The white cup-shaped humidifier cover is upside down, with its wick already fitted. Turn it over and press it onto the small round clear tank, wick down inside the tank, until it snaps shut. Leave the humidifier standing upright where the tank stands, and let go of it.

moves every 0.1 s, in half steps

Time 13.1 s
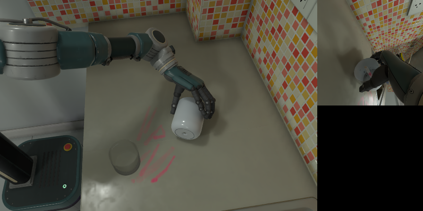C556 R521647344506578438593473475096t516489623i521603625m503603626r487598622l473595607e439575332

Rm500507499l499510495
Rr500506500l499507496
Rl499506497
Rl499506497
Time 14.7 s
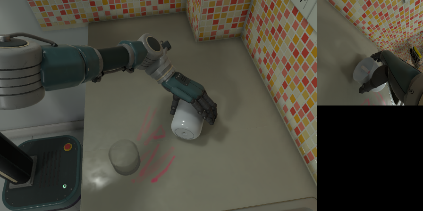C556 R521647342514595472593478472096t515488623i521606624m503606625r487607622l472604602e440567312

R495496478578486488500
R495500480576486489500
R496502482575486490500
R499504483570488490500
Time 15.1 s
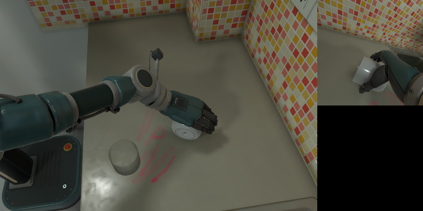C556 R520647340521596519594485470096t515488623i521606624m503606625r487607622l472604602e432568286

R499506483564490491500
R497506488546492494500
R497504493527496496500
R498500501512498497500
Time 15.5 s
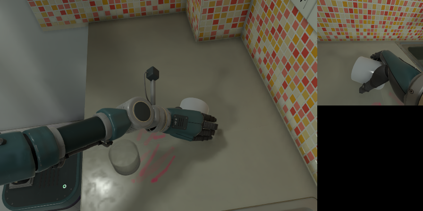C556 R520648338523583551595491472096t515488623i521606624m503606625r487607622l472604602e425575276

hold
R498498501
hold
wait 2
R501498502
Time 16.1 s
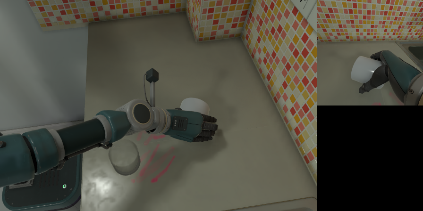C556 R520648338523582552595491472096t515488623i521606624m503606625r487607622l472604602e425576276

R504498500
R506498499
hold
R500498500
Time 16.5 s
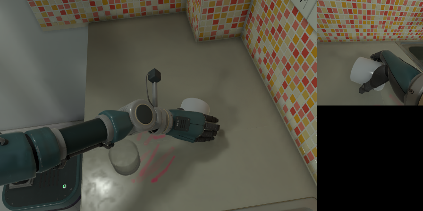C556 R521648338523582552595491472096t515487623i521606624m503606625r487607622l472604602e425575277

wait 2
Rt499501500
Rt499505502i500498501m501497500r500497500l500498501
Ri500495501m501494500r500495500l500497502
hold
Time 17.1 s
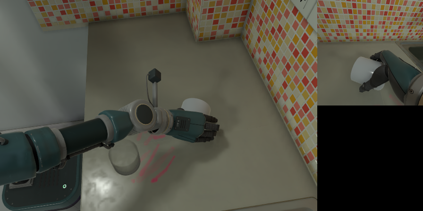C556 R522648338523582552595491472096t515491624i520600626m504602625r487603622l472602603e425575277

Ri500497500m500494500r500496500
Rm500494500r500496500l500497502
Rm500494500r500496500l500496502
Rm500494500r500496500
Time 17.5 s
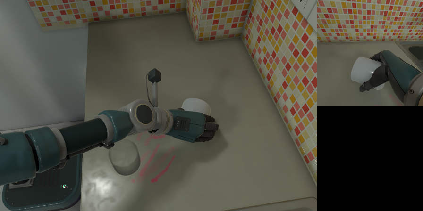C556 R522648338523582552595491472089t516491624i520596627m504595625r487598622l472598605e425575277

Rm500495500r500496500l500498501
Rm500495500r500496500l500498501
Ri501508498m500495500r500496500
Rm500495500r500496500l500497501
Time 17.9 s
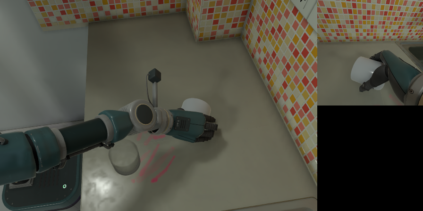C556 R522648338523582552595491472089t516491624i521599626m504590625r487593622l472596607e425575277

Rt499502500m499500500r500498500l500497501
Rt500515503i500496501m500497500
Rt500529503i499487503m500494500
Rt500536502i499483503m500490499
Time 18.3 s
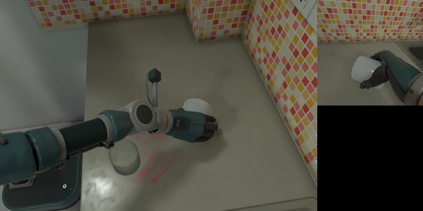C556 R522648338523582552595491472079t517500626i521596627m504593626r487592622l472594607e425575277

Rt499529501m500486498
R498496501t498528500i500487502m501482498r500498500l500499501
R496478500494498501500i500488502
R490456498486496502500r501495500
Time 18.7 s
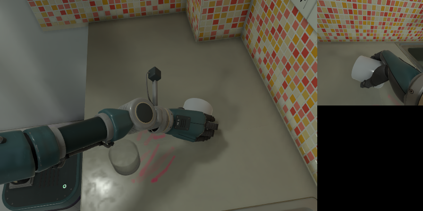C556 R521647338523583551596491472078t516501626i521595627m504593625r487592622l472593608e425574276

R469432485470492503500r501495500l501499500
R446418472454488506500
R426412459441486510500e481390473
R417416452432484511500
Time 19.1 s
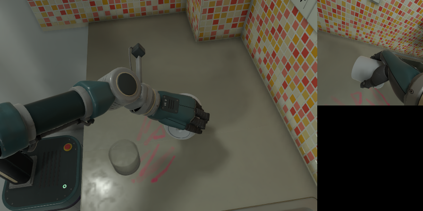C556 R510630330516596521598487484078t516500626i521595627m504592626r488591622l473592608e423556271

R412436448429482513500e475426479
R409456445424482513500e478458481
R402476439423482513500e480482480
R399488438422482512500e484490485
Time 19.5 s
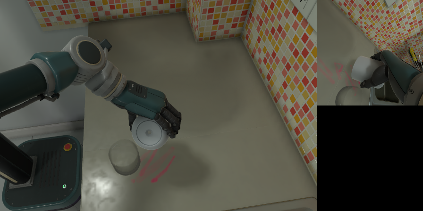C556 R491622316508596472600492502078t516500626i521595627m504592626r488591622l473592608e418546267

R409498445431484512500e491500491
R427504456443486510500e493510490
R451510470461492507500e497514493
R470516483477496504500e500514496
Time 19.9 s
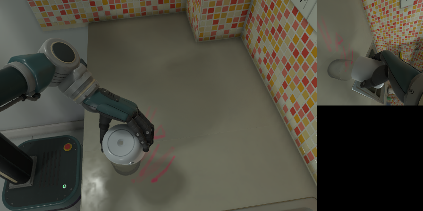C556 R478623306507581442599500512078t516500626i521595627m504592626r488591622l473592608e416547264

R484512494490498502500e503506501
R491506500
R494502501498500501500
hold
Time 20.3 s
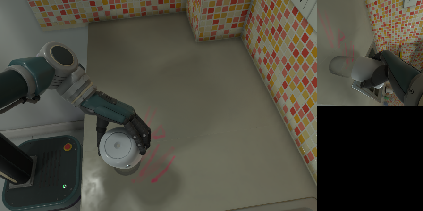C556 R477625305507579439599501512078t516500626i521595627m504592626r488591622l473592608e417548265

hold
Rt498528500r500496500
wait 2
R491508500501498502500
R486516498502498504500
R488520497
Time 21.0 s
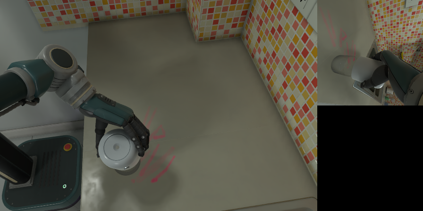C556 R476626305506580440599503513078t516500626i521595627m504592626r487591622l473592608e416548264

R495518502
R497512508
R497504512
R495498513
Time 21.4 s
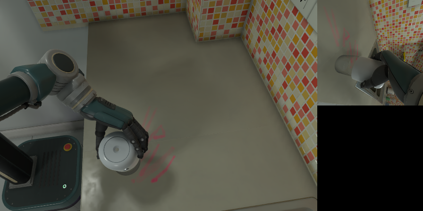C556 R475629306506580440599503513078t516500626i521595627m504592626r487591622l473592608e417550265

R496498515
R496500515496500500500
R496502515488500499500
R495506518481500498500
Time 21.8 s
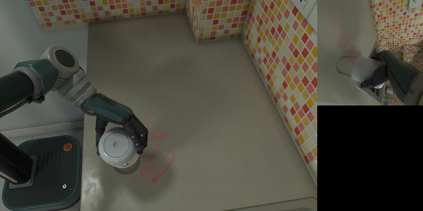C556 R475630308506578437599503513078t515500626i521595627m504592626r487591622l473592608e420550268

R495508518476500496500
R496512515474500496500
R497514512474502496500
R497516508477502497500
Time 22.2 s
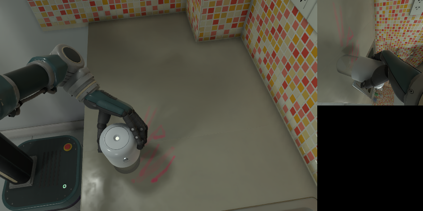C556 R474632311507566425599503512078t515500626i521595627m504592626r487591622l473592608e427551278

R498514505481500498500
R496510502488500499500
R497506499493500499500
Rt498527501m501483498r499497500
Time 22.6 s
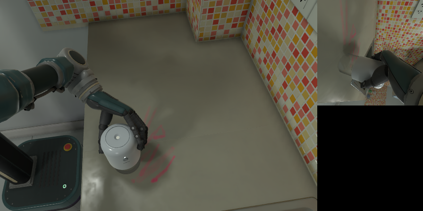C556 R475634311508558419599503512078t515500626i521595627m504592626r487591622l473592608e430553283

hold
R497498503
hold
hold
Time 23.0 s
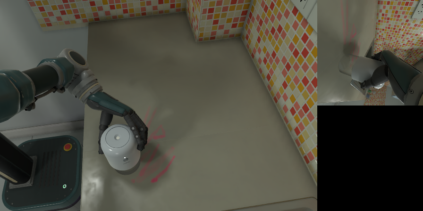C556 R475634311508558419599503512079t515499626i521594627m504592626r487590622l473592608e431554283

hold
R498508501
R498520501
R496534502
R497540503
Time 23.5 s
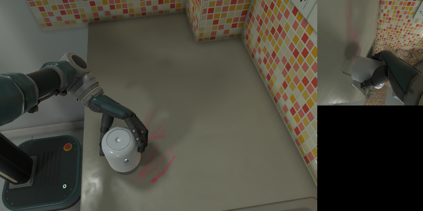C556 R474638311508557419599503512079t515499626i521594627m504592626r487590622l473592608e431556284

R497538503
R498530501t500527500r501498501
R498522501
R498516501i499489501r500496500
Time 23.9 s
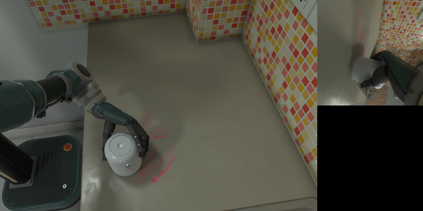C556 R474645311508557418599503512078t515499626i521594628m504591626r487591622l473592608e432560286

hold
R496508502
Ri500492501r501499500
hold
R496502500t503528501
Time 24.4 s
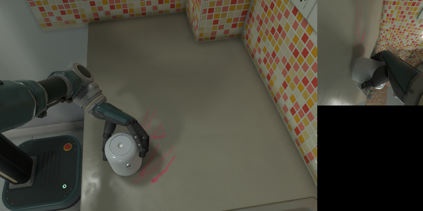C556 R475645311508557418599502511078t513499625i520593627m504591625r487590622l473593608e433561287

R496496500
R496488500r500497500
R496482502
R496482502
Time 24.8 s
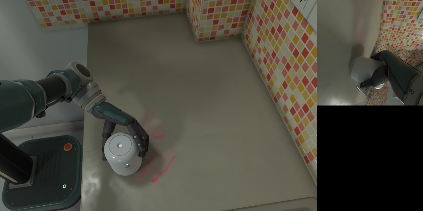C556 R475644311508558419599503512078t517499626i521593627m504591625r487590622l473593608e432559286

Ri499491501r500499500
hold
hold
R499500503
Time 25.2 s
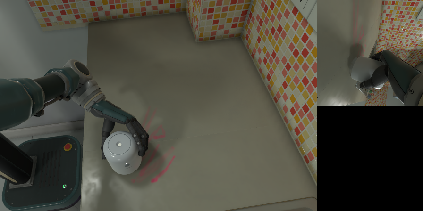C556 R474643311508558419599503512078t517499626i520593627m504591625r487590622l473593608e432559286

R499504503
R498506501t498527500
R498508501t498520501i500493501m501488499
R496506502t499507501i500498501m500496500r500499500
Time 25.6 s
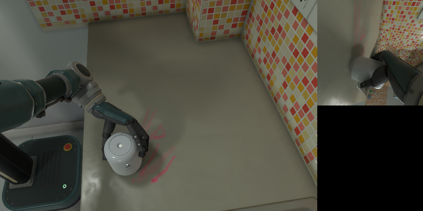C556 R475644311508558419599503512078t516499625i521593627m504591626r487590622l473593608e432559286

Rt500499500i500501500m500501500r500501500l500501500
Rt500499500i500501500m500501500r500502500l500502500
Rt500499500i500501500m500502500r500502500
Rt500499500i500501500m500502500r500503500l500502499
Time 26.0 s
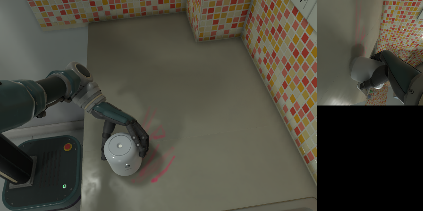C556 R474645311508558419599503512083t517496625i521596627m504593626r487591622l473594608e432560286

R498500501t500495499i500503499m500507500r500507500l500506497
Rt499493498i500507498m500513500r500511500l501507497
Rt498492498i500508498r501509500l500511494
Rt499496498i500509497r501508499l499508496
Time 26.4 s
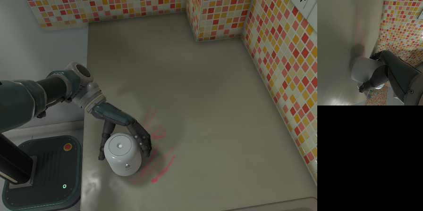C556 R474645311508558419599503512096t516488623i521603625m504606626r487603622l473602603e432560286

Rt499499500i500504499
hold
hold
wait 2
Rt500499500
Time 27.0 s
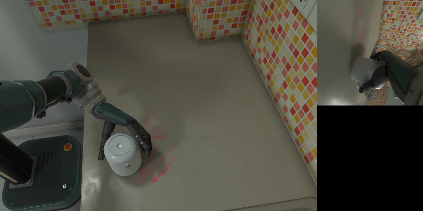C556 R474645311508558419599503512096t515488623i521604625m504606626r488606621l472605602e432560286

hold
hold
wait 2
R499484503510510498500
R500472500524522496500
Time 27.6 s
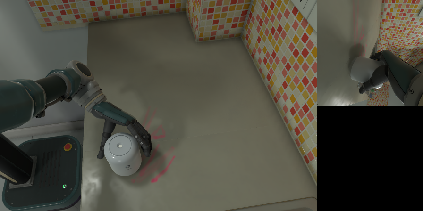C556 R475643311505561421600502507096t515487623i521604625m504606626r488606621l472605602e432560286

R504468498540536495500
R503472497550544495500
R502476495557548490500
R501480493556550483500
